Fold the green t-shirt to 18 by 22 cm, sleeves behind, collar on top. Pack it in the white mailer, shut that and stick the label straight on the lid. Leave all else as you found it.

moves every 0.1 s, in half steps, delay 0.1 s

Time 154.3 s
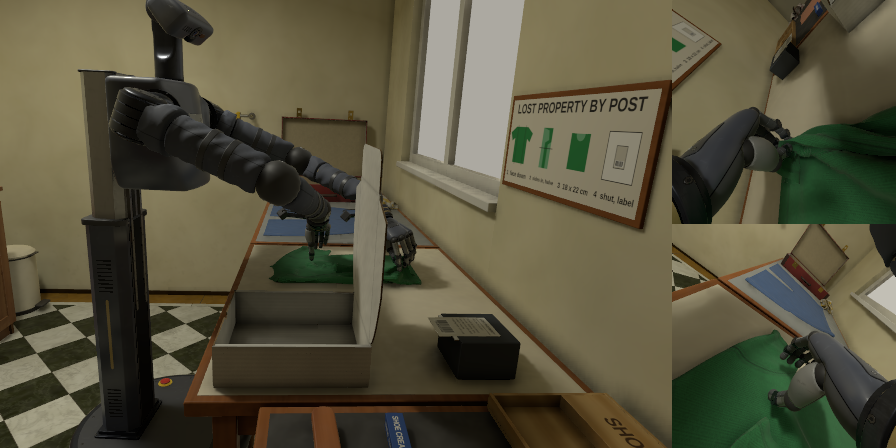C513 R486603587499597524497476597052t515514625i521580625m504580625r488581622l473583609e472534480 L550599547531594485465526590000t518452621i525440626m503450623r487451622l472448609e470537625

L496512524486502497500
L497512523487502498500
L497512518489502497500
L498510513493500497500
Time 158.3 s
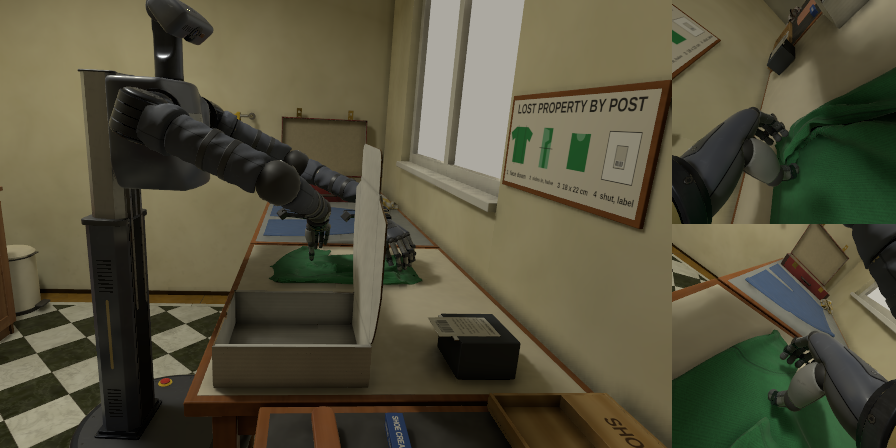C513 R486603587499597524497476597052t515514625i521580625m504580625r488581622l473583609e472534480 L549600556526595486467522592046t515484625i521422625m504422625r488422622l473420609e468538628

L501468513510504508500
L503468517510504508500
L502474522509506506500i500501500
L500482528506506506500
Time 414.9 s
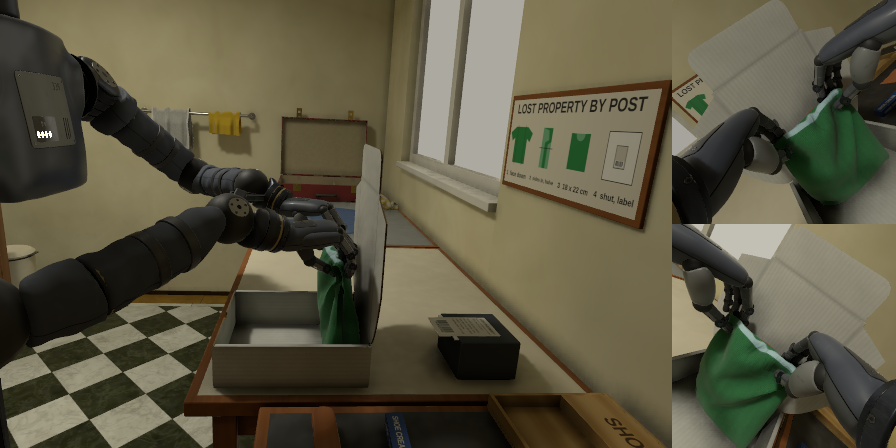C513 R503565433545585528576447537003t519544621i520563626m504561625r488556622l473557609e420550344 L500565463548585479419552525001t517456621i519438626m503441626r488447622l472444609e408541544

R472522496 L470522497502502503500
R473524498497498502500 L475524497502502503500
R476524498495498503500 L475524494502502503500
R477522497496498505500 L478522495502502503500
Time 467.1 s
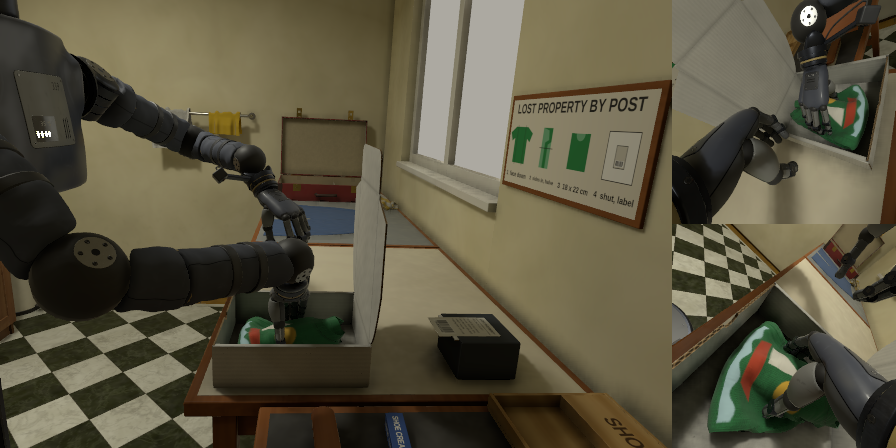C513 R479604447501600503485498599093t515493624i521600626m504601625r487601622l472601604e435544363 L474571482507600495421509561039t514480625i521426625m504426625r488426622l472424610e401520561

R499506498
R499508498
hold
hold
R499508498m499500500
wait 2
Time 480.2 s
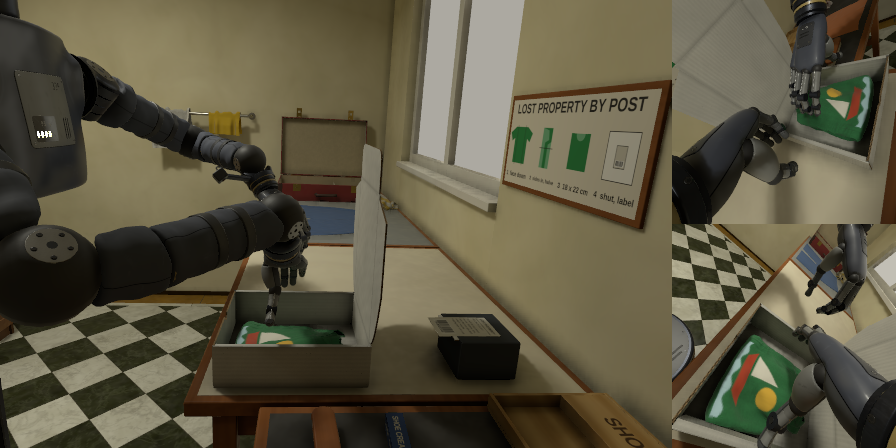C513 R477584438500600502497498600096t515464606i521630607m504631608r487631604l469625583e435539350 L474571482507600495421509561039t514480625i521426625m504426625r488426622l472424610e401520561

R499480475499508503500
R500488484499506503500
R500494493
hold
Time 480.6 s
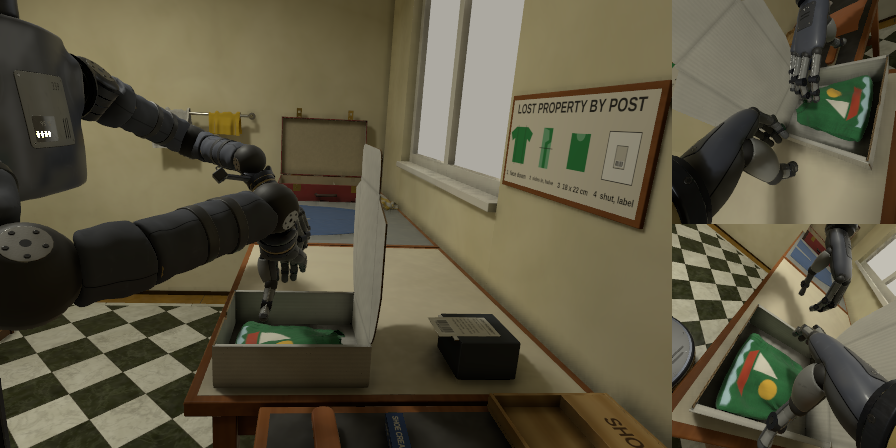C513 R477580433499600502502498600096t515464606i521630607m504631608r487631604l469625583e433537345 L474571482507600495421509561039t514480625i521426625m504426625r488426622l472424610e401520561

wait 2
Rt500502502i500497503m500499501r500499500
Rt501508508i500489509m500493506r500496504l500499502
Rt501515513i500485512m500485512r500491509l501494508
Rt498519513i500481512m500482513r500481514l501490511
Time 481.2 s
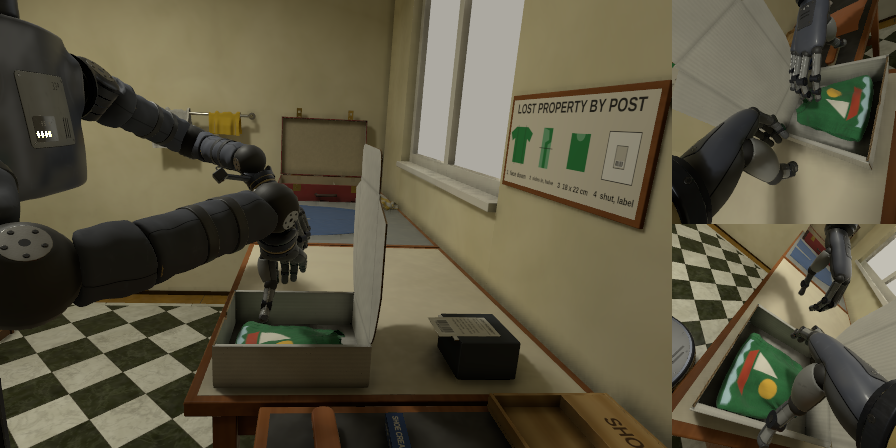C513 R477580433499600502502498600096t516469612i521623613m504626612r487629607l469624584e433537344 L474571482507600495421509561039t514480625i521426625m504426625r488426622l472424610e401520561

Rt500516509i500488508m500488509r500485511l502483515
Rt500510504i500491504m500489505
Ri500496502r500493504
Rl501496503
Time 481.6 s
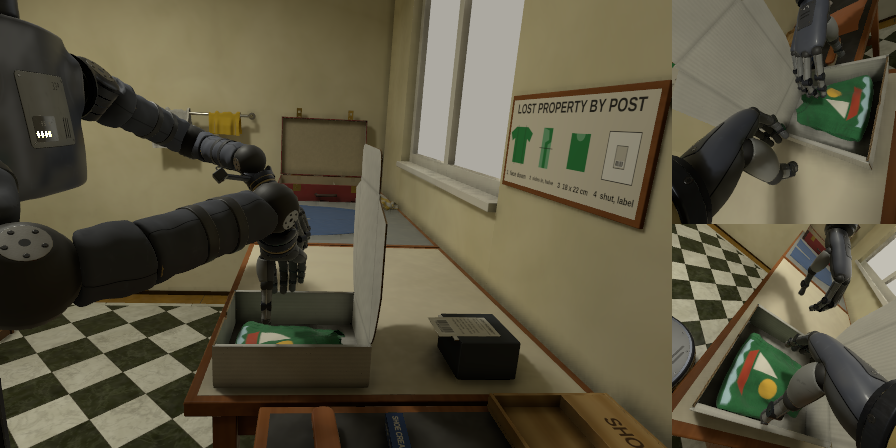C513 R477580433499600502502498600096t515487623i521607623m504609624r487612619l471607600e433537344 L474571482507600495421509561039t514480625i521426625m504426625r488426622l472424610e401520561

Rm500499501
hold
R501500502i500499500m500499500r500498500
R508500505m500499500
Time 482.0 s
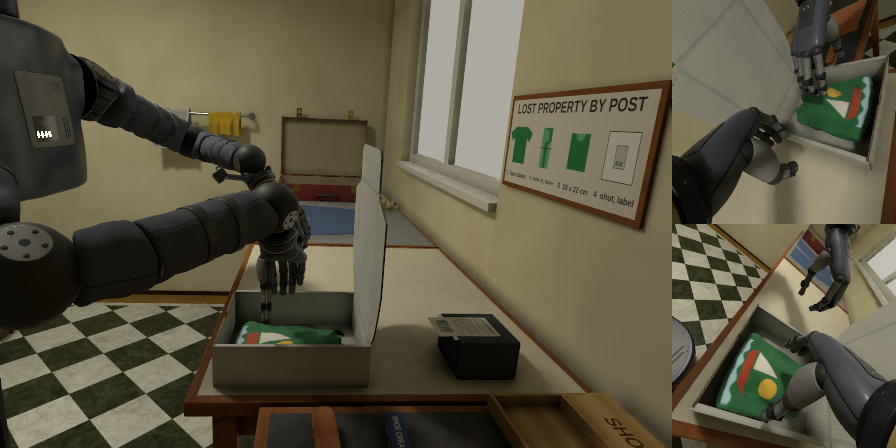C513 R477580433499600502502498600096t515488623i521606624m504606625r488607622l472604602e433537345 L474571482507600495421509561039t514480625i521426625m504426625r488426622l472424610e401520561

R517500509499498498500t500502501i500497501m500497500r500497500l500498501
R524502513499496498500
R529504517499496498500t500506501i500495501m500499500r500496500l500497502
R532508518499496498500t500511502i500494501m500499500
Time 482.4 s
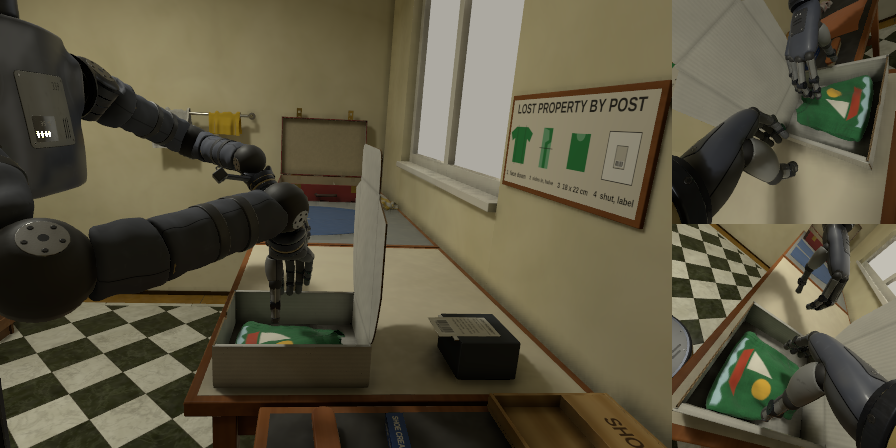C513 R481580435500600501500499600096t515490624i521603625m504604625r488604622l472602603e435537348 L474571482507600495421509561039t514480625i521426625m504426625r488426622l472424610e401520561

R533512520500494500500t500504500i500496500m500496500l500501500
R534512517500494500500t500501500i500498500m500495500r500496500l500497501
R533514513499496498500t500501500i500497500m500495500r500495500l500496502
R531520512501496497500m500495500r500495500l500496502
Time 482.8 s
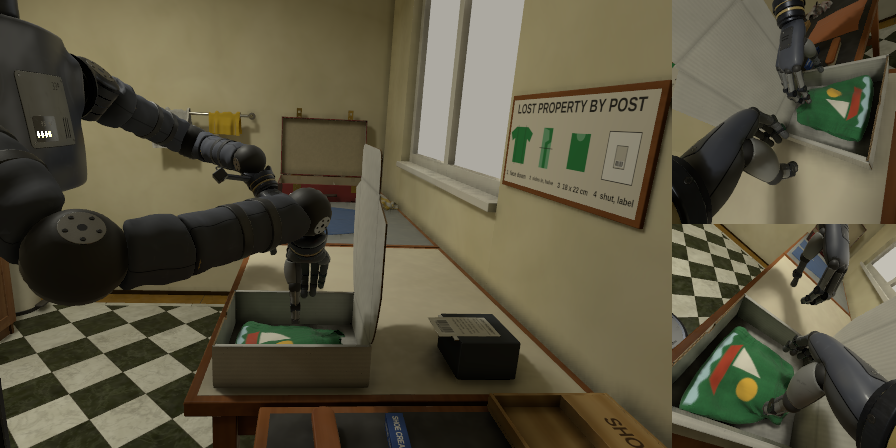C513 R488583439500600501496499600087t515496625i521597625m504600625r488599622l473598606e439536355 L474572482507600495421509561039t514480625i521426625m504426625r488426622l472424610e401520561

R528524511502496499500t500509501i500496501m500498500r500495500l500498501
R524524509t500502500i500498500m500497500r500497500
R519522505500498500500m500499500r500498500l500499501
R513516502502498499500t500508500i500495500m500496500r500499500
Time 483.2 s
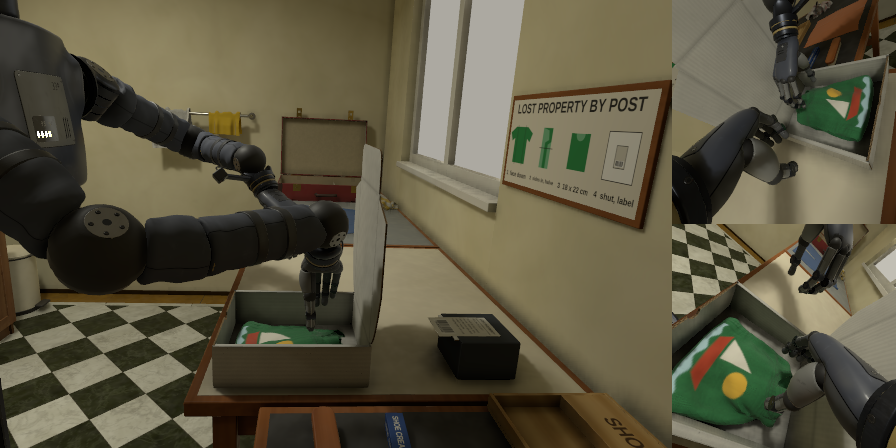C513 R494588441500600501494499600078t515501625i521593626m504596625r488594622l473595607e441536362 L474572482507600495421509561039t514480625i521426625m504426625r488426622l472424610e401520561

R507510500502498499500t500500499i500499499
Rt500508500i500496500m500496500
R500500500t500496499i500502499m500499500
Ri500502500
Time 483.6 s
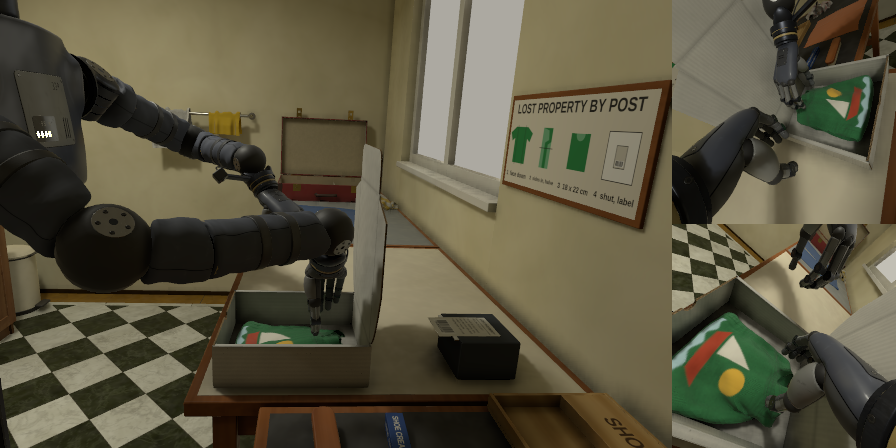C513 R495590441500600502492498600069t515506625i521590625m504592625r488593622l473594607e442537365 L474571482507600495421509561039t514480625i521426625m504426625r488426622l472424610e401520561

hold
R502502499m500501500
R505506497500498500500t500499500
R508512498500496500500t500498500i500501500m500502500r500501500l500501500
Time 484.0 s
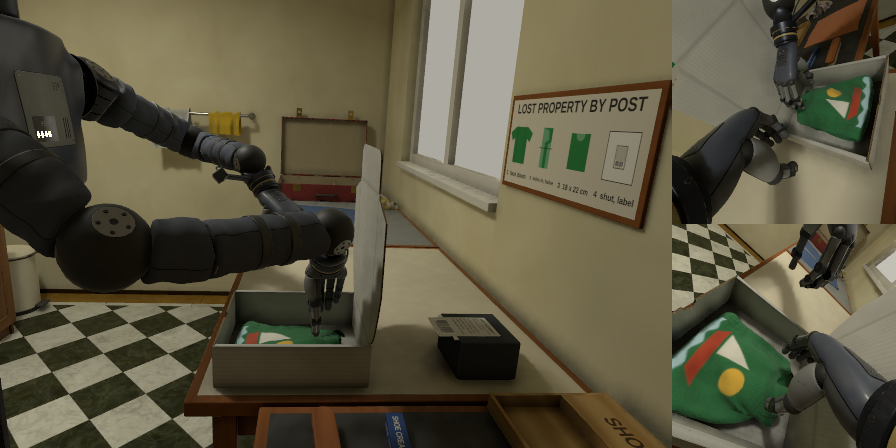C513 R496590441500600502492498600076t515502624i521593625m504592625r488593622l473594607e442537365 L474571482507600495421509561039t514480625i521426625m504426625r488426622l472424610e401520561

R512518497498494501500
R512522497498494501500t500498500i500502500m500502500r500502500l500502499
R511526498500494500500
R506528499
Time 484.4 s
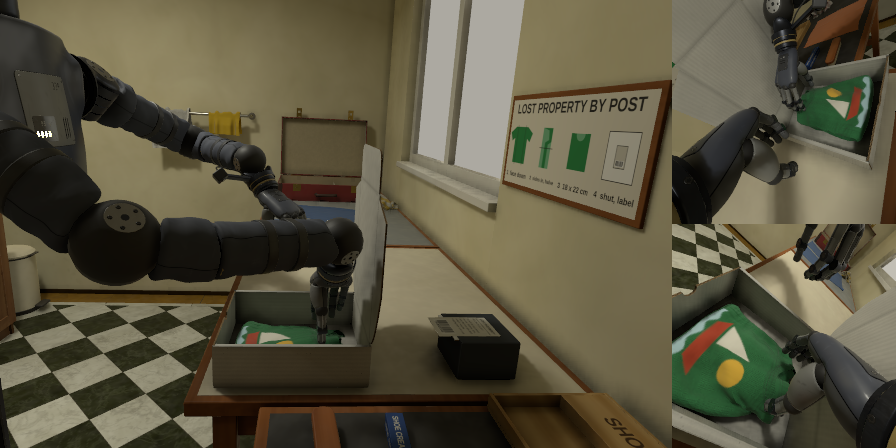C513 R498595440500600501487499599080t515499624i521594625m504594625r488595622l473594607e443536370 L474572482507600495421509561039t514480625i521426625m504426625r488426622l472424610e401520561

R503528498500498500500
R502522499500498500500
R502516499
R502510499
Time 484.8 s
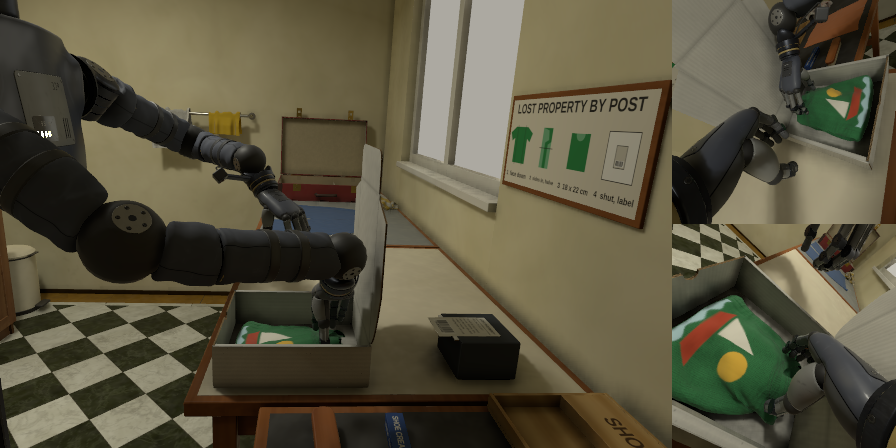C513 R499600440499600501486499599080t515499624i521595625m504595625r488595622l473594607e442537373 L474571482507600495421509561039t514480625i521426625m504426625r488426622l472424610e401520561

hold
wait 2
R500502500
R500506500
R500508500
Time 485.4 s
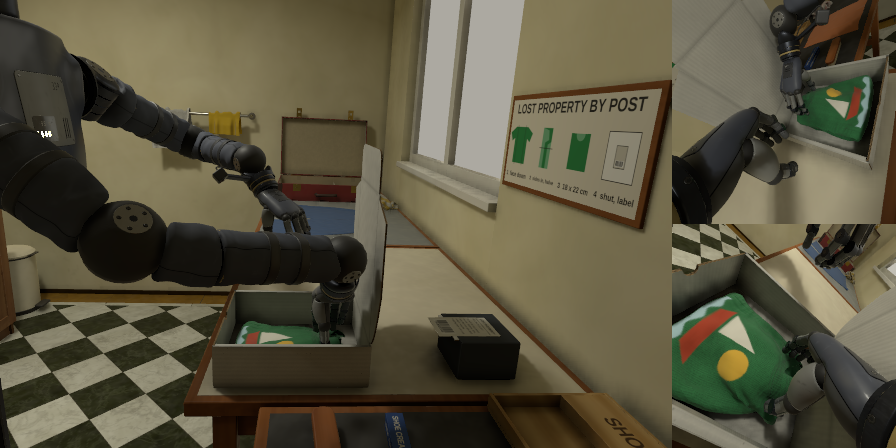C513 R499601440500600501486499599080t515499624i521595625m504595625r488595622l473594607e442537374 L474571482507600495421509561039t514480625i521426625m504426625r488426622l472424610e401520561

R500508500500498500500
R500508500
R500508500
R500508500
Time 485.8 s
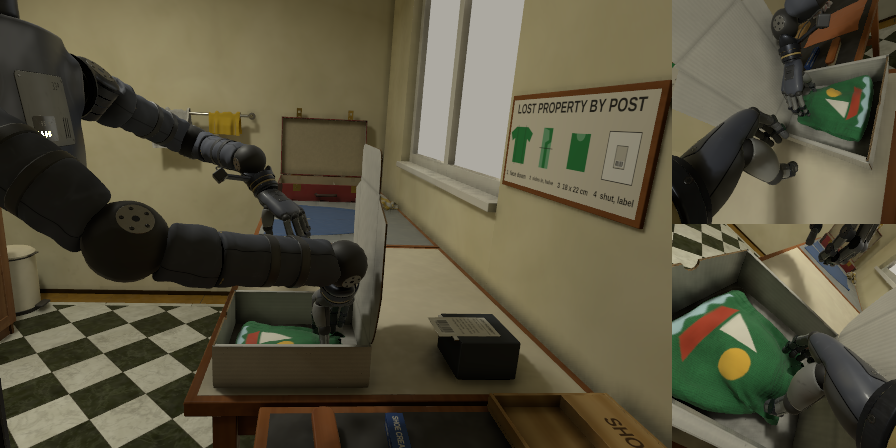C513 R499603440500600501485499599080t515499624i521595625m504595625r488595622l473594607e442537375 L474572482507600495421509561039t514480625i521426625m504426625r488426622l472424610e401520561

R500508500
R500508500
R498508501
R498508501
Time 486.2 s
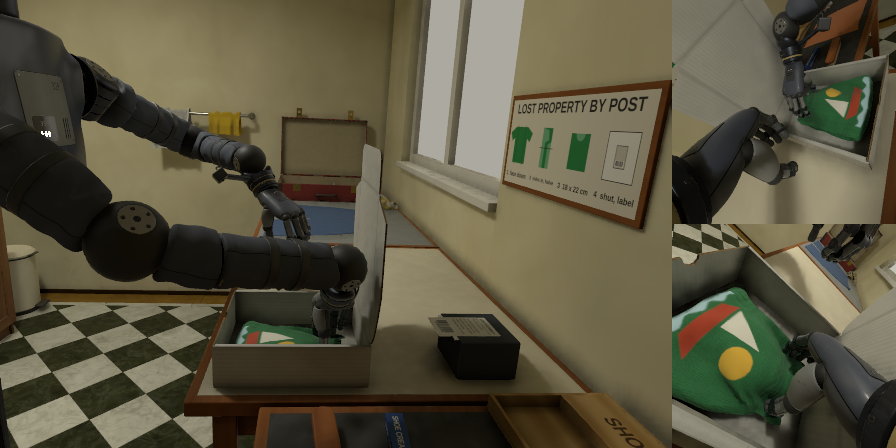C513 R499604440500600501485499599080t515499624i521595625m504594625r488595622l473594607e442538376 L474571482507600495421509561039t514480625i521426625m504426625r488426622l472424610e401520561

hold
Rm499501500
hold
Rt500499501i500501500
Rm500501501
hold
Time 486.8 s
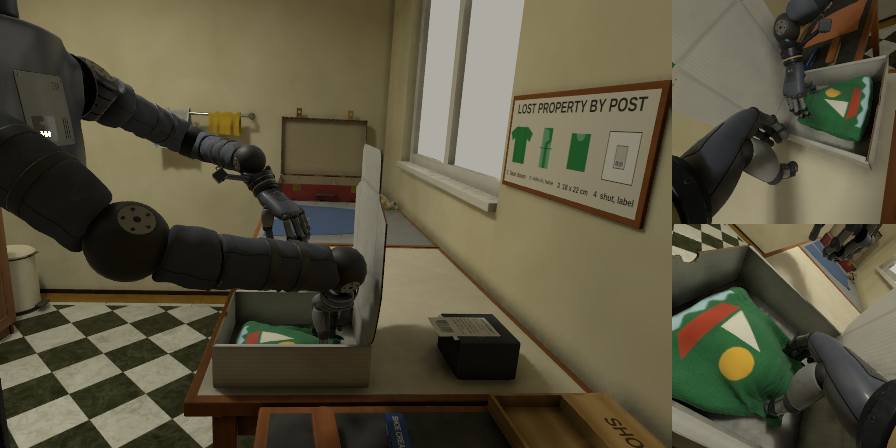C513 R499605440500600502485498599081t515498625i521595625m504594625r488595622l473594607e442538376 L474571482507600495421509561039t514480625i521426625m504426625r488426622l472424610e401520561

hold
Rt500503500i500497500m500499500r500494500l500497501
R499506498t500510501i500494501m500497500
Rr500496500
R500508500t500503500i500498500m501500500r500502500l499504499
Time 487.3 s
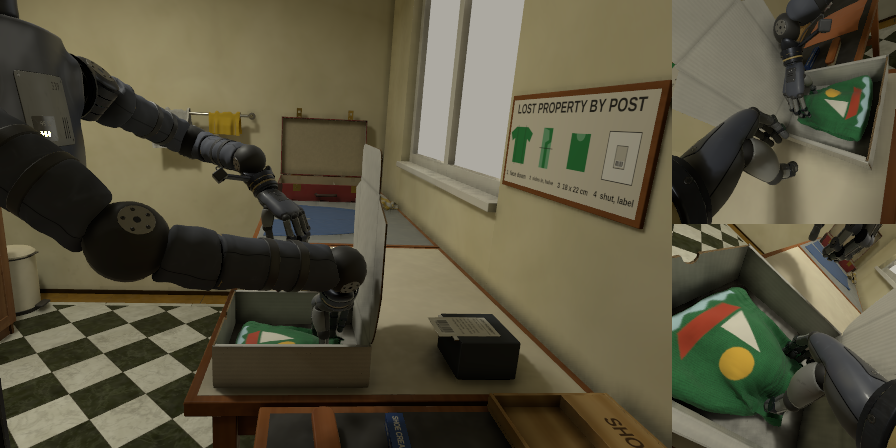C513 R499605440500600502485498599077t515501625i521593625m504593625r488591622l473590609e442538376 L474571482507600495421509561039t514480625i521426625m504426625r488426622l472424610e401520561

R498508501499502498500t500494499i500504500m500504500r500507500l499507498
R499508503t500491499i500506500m500506500r500508500l499507497
R499508503498502501500t500490499i500508500m500508500r500507500l499508497
R498506504498502501500t500491499i500506499m500508500
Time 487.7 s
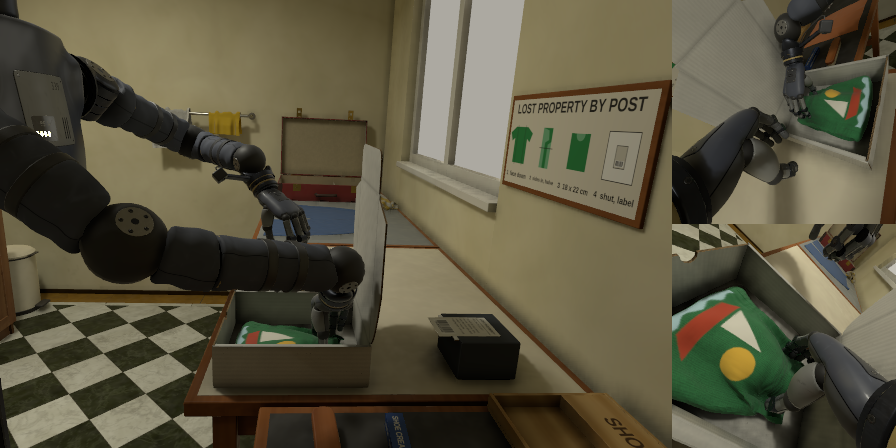C513 R499605441501600502486498599080t515500625i521595626m504594625r488596622l473594607e442538376 L474571482507600495421509561039t514480625i521426625m504426625r488426622l472424610e401520561

R498508504t501492499i500506499m500508500r500504500l500504498
R498508504t501494499i500505499m499507500l500502499
R498508504498502501500t501495498i500505498m499508499r500503500l500503499
R496508505t501496499m499506500
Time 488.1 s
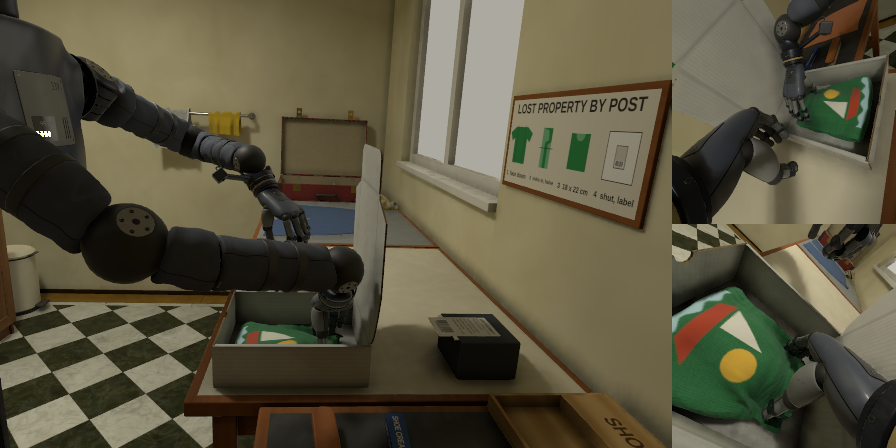C513 R499605442500600502487498599096t515490623i521604625m504603625r488602622l472601604e441539376 L474571482507600495421509561039t514480625i521426625m504426625r488426622l472424610e401520561

R496508505497502499500t501496499i500504499m500506500r500503500l500502499
R498508504497502499500t501497499
R498508504498502501500t501497499i501507498m500505500r500503500l500503498
R496508505498502501500t501499499i501505498m500504500
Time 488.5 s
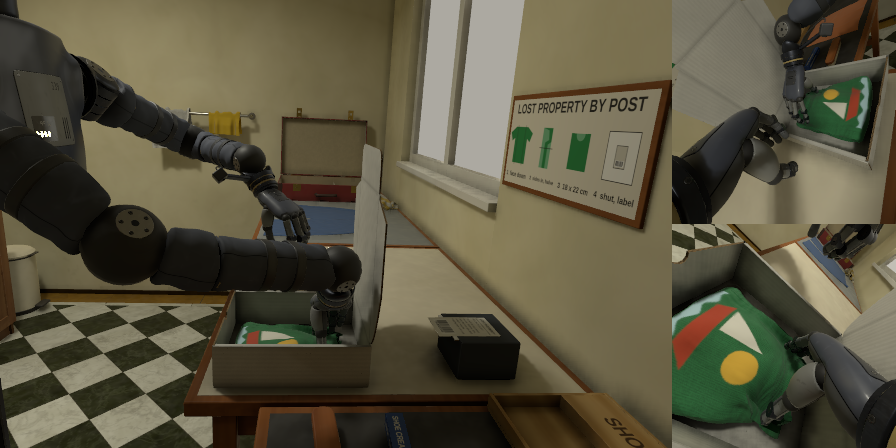C513 R499606443501600502488498599096t515485622i521606624m504608625r488605622l472603603e441539376 L474571482507600495421509561039t514480625i521426625m504426625r488426622l472424610e401520561

Rm500503500
R498508501t500501500i500501499
Rt500502501i500501500m500501500
R498508501t500502502i500501500
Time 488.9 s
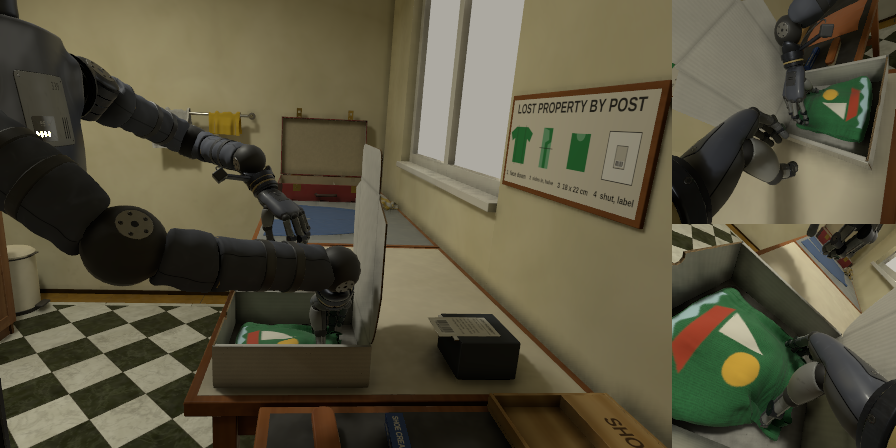C513 R498606443500600502489498599096t515484621i521608623m504609625r488607622l473602604e441539376 L474571482507600495421509561039t514480625i521426625m504426625r488426622l472424610e401520561

Rt500503501i500501500m500500499
Ri500499501
hold
Rt501502501i500498501m500499501
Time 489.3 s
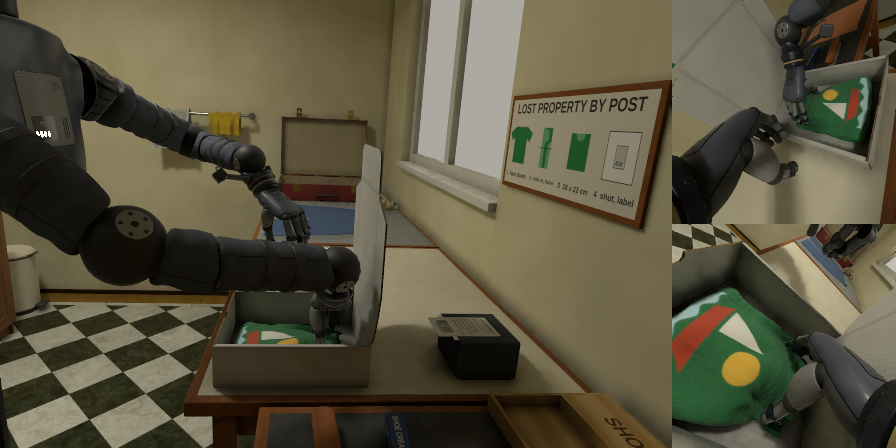C513 R498606443500600502489498599096t515486622i521608623m504608624r488607622l473602604e441539377 L474571482507600495421509561039t514480625i521426625m504426625r488426622l472424610e401520561

Rt501503501
Ri500498500m500499501
Rt500503501i500498501
Rt500503501m500499501
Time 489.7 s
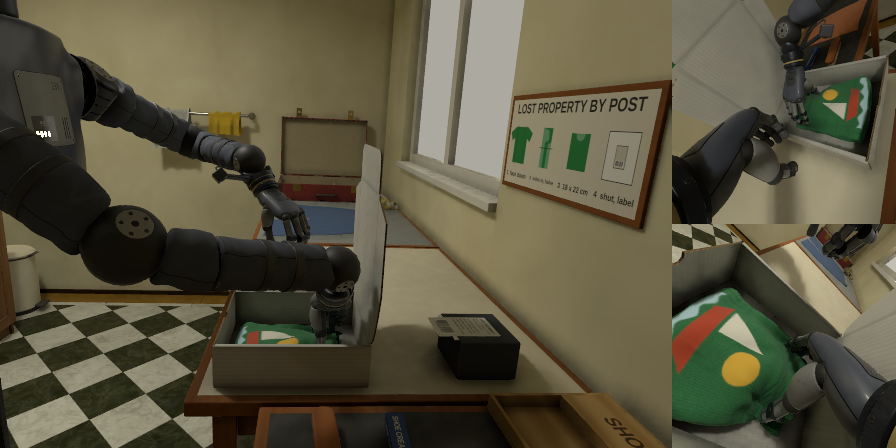C513 R498606443500600502489498599096t515488623i521607624m504608625r488607622l473602604e441539377 L474571482507600495421509561039t514480625i521426625m504426625r488426622l472424610e401520561

Rt500504501i500498501m501498501
Ri500498501
hold
Rt500503501i500498501
Rm500498501
hold
Rt501503500m500498501
hold
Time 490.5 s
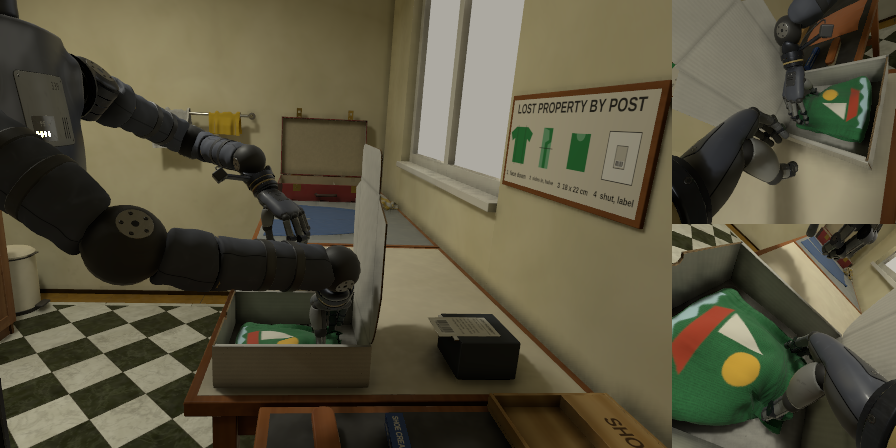C513 R498606444501600502489498599096t515490623i521605624m504607625r488607622l472602603e441539377 L474571482507600495421509561039t514480625i521426625m504426625r488426622l472424610e401520561

hold
hold
R499510498498502501500t500501500
R499508498m500498500
R499508498497504499500
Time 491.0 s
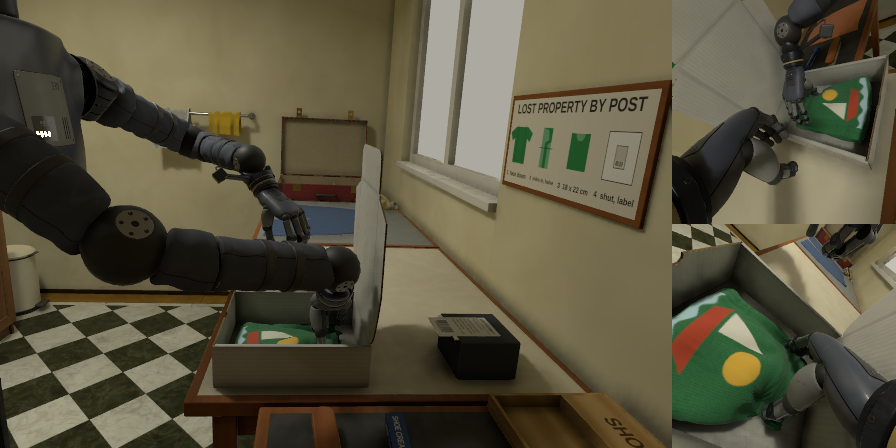C513 R498606444500600502490498599096t516491623i521605624m504607626r488607622l472603603e441539377 L474571482507600495421509561039t514480625i521426625m504426625r488426622l472424610e401520561

R497508499497506499500
R499508498498506501500
R500508500497506502500
R500508500497506502500i499501500
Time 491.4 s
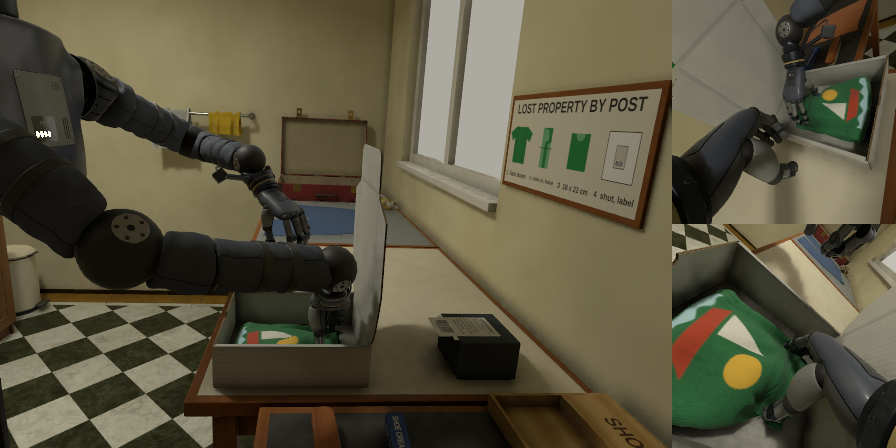C513 R498606444501600502493498600096t515491623i521605625m504606625r488607622l472603603e440540375 L474571482507600495421509561039t514480625i521426625m504426625r488426622l472424610e401520561

R502510499497506499500
R502510499497506499500m499499501
R500510500498506501500
R500508500498506501500t502501501
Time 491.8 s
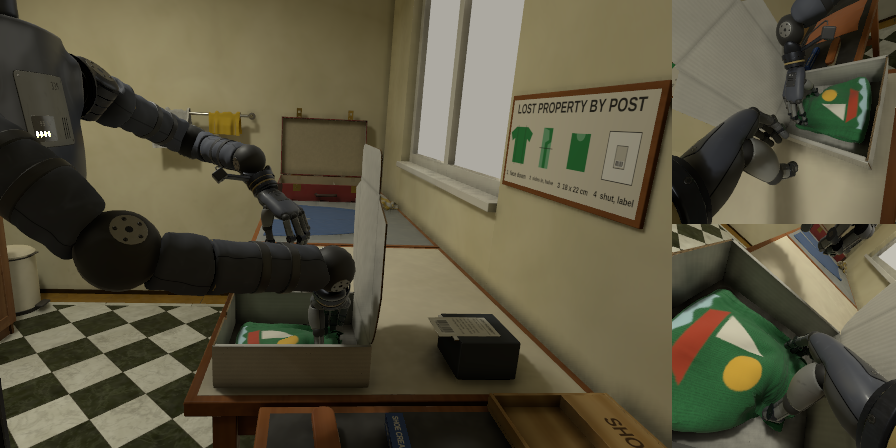C513 R498606444501600502496498600096t515491623i521605624m505606625r488607622l472603603e440540375 L474571482507600495421509561039t514480625i521426625m504426625r488426622l472424610e401520561

R500508500498506501500
R500510500497506499500i500501500m498500501
hold
Rt503502500
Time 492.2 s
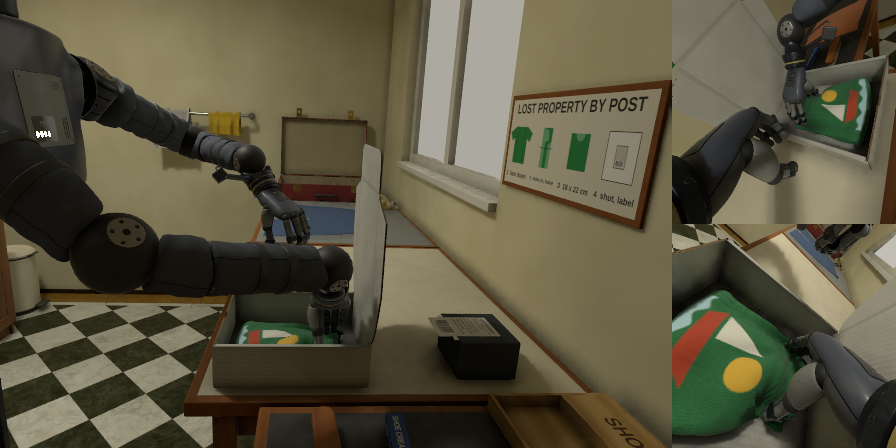C513 R498606445501600502500498600096t515490623i521606624m505606626r488607622l472603603e439541374 L474571482507600495421509561039t514480625i521426625m504426625r488426622l472424610e401520561

Rm498500500
hold
hold
Rm498500500
Ri501501499
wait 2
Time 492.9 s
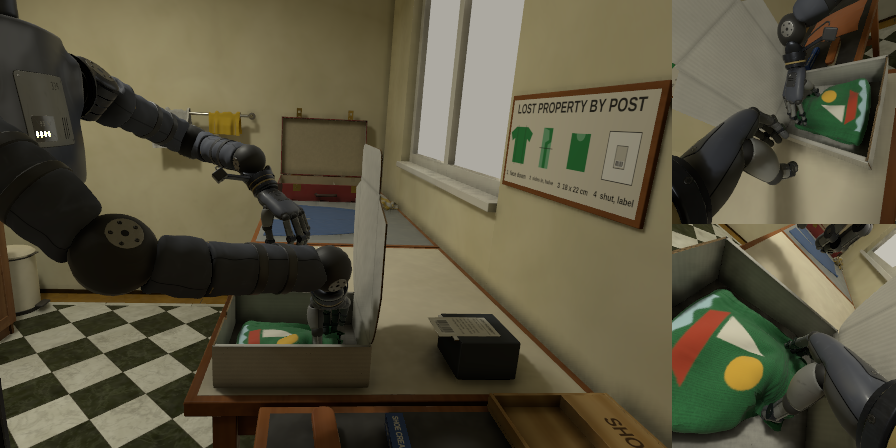C513 R498606445501600502500498600096t516491623i521604625m504606625r488607622l472603603e439541374 L474571482507600495421509561039t514480625i521426625m504426625r488426622l472424610e401520561

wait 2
Rt501502500
hold
Rt501502501i501503499
hold
Rt500502501i501503499
hold
Rt500501500m498500501
hold
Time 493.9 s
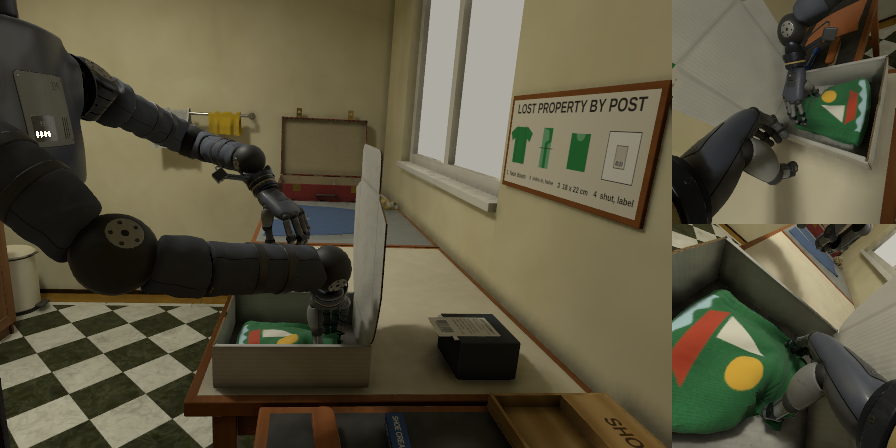C513 R498606445501600502500498600096t516492623i522607624m504606625r488607622l472603603e439541374 L474571482507600495421509561039t514480625i521426625m504426625r488426622l472424610e401520561

hold
hold
Ri500499500m499500500
hold
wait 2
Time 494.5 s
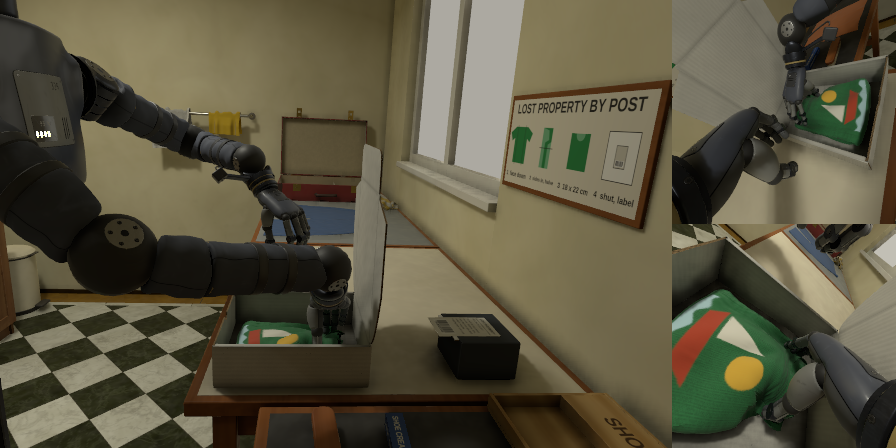C513 R498606445501600502500498600096t516491623i521605624m504606625r488607622l472603603e439541374 L474571482507600495421509561039t514480625i521426625m504426625r488426622l472424610e401520561

Rt500501500
Ri500502499m499501500
hold
Ri499502499
hold
Rt500502501i500503499
Ri500503499
hold
Rt500501500
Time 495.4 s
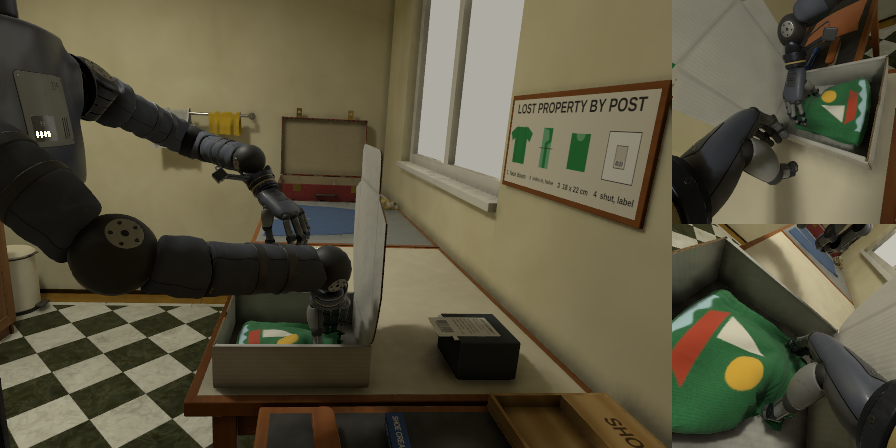C513 R498606445501600502501498600096t516492623i521607624m504607625r488607622l472603603e439541374 L474571482507600495421509561039t514480625i521426625m504426625r488426622l472424610e401520561

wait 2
Ri500499500
hold
Rm500500501
hold
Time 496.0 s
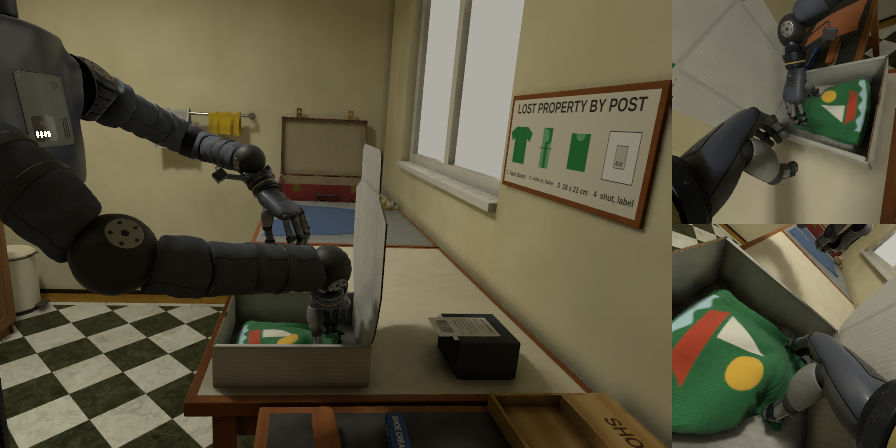C513 R498606445501600502501498600096t516491623i521605625m504606626r488607622l472603603e439541374 L474571482507600495421509561039t514480625i521426625m504426625r488426622l472424610e401520561

hold
R502496499
R501486497497500502500
R499472498498502504500i500503499m499501500
R499456498t500497501
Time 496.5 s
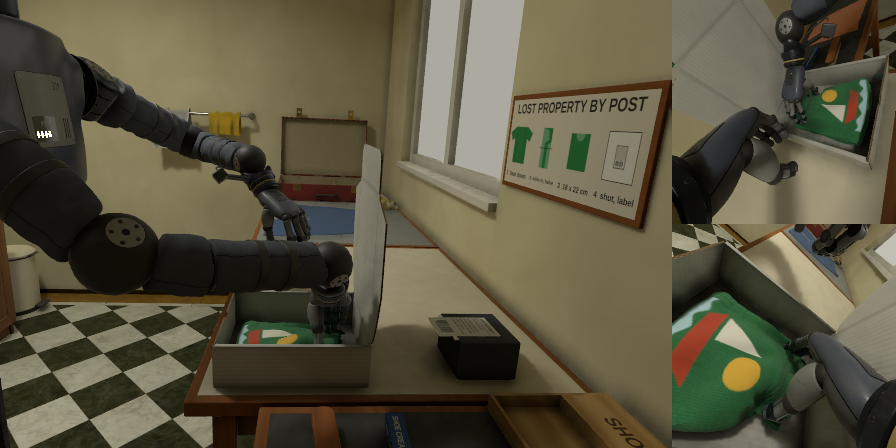C513 R498604444500600501501499600096t516492623i521603625m504607626r488607622l472603603e440541373 L474572482507600495421509561039t514480625i521426625m504426625r488426622l472424610e401520561

R497444495498504501500i500503499m500500499
R493438488500506500500t499497500
R488438479503508501500
R484440470504510500500t500499500
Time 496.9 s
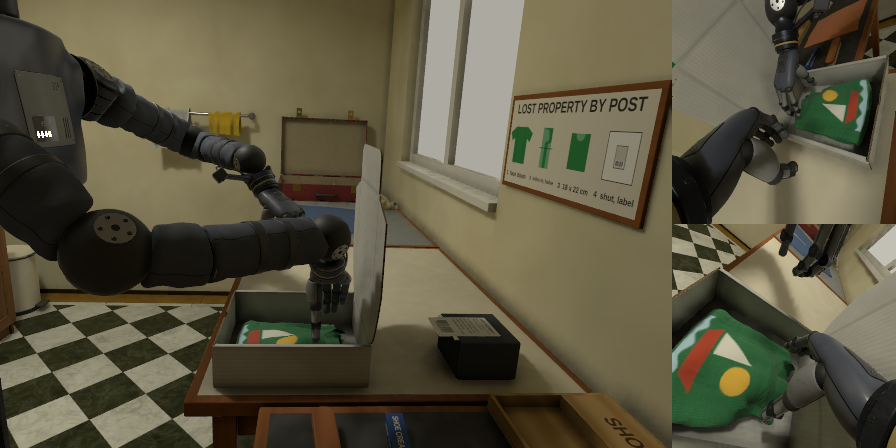C513 R497590442500600502505498600096t515488623i521605624m504607625r488607622l472603603e440538364 L474571482507600495421509561039t514480625i521426625m504426625r488426622l472424610e401520561

R481446465504512500500
R482452462505512501500
R485456460505512501500
R486460457504512500500e484488442
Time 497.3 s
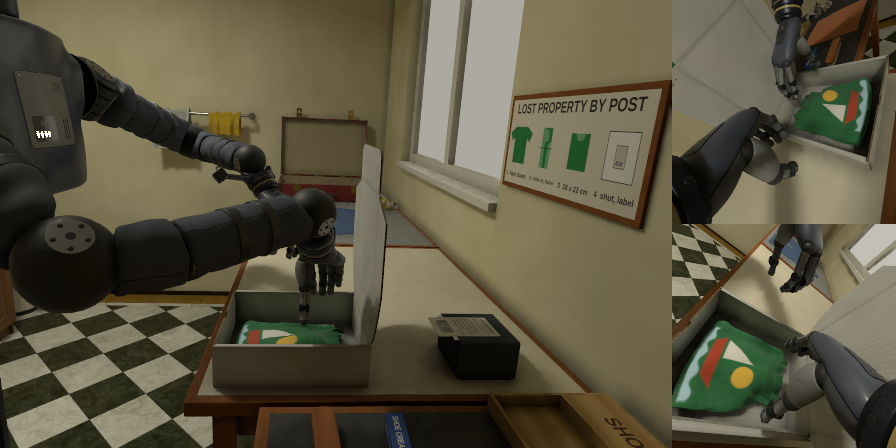C513 R493579434500600506515494599096t515488623i521605624m504607625r488607622l472603603e437537351 L474571482507600495421509561039t514480625i521426625m504426625r488426622l472424610e401520561

R485462453506514499500
R486464445506514499500
R485468441507514500500
R487470440507516500500
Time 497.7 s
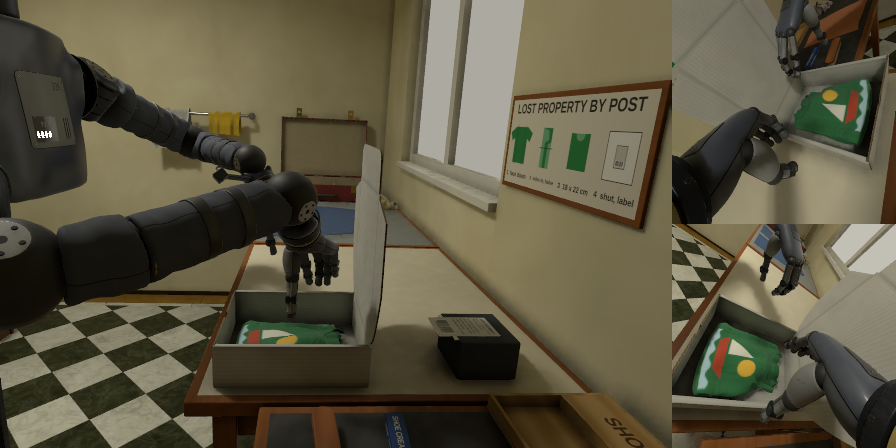C513 R490572424502600509524490597096t515488623i521605624m504607625r488607622l472603603e433536341 L474571482507600495421509561039t514480625i521426625m504426625r488426622l472424610e401520561

R488476442506514499500
R491480447505512497500
R491488459504510500500
R495494473504508500500
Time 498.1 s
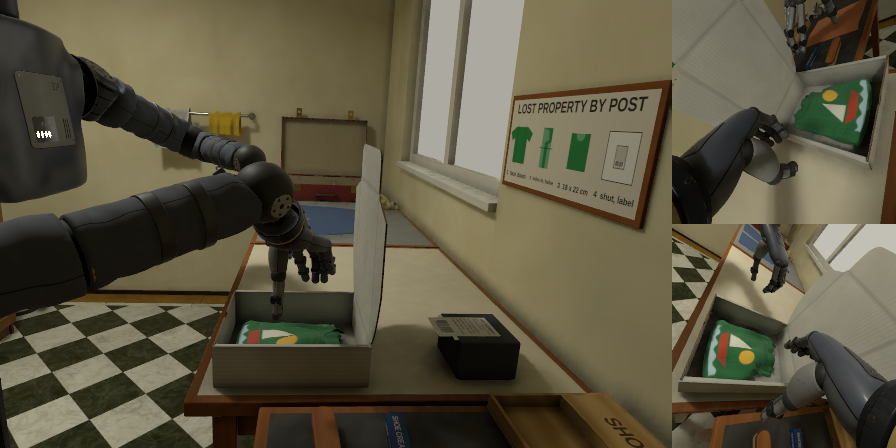C513 R487566411505599514534485593096t515488623i521605624m504607625r488607622l472603603e423533327 L474571482507600495421509561039t514480625i521426625m504426625r488426622l472424610e401520561

R498498485
hold
hold
hold
R502496496499502503500t500501500i500499500m500499500r500499500l500501500 L502494503498498501500
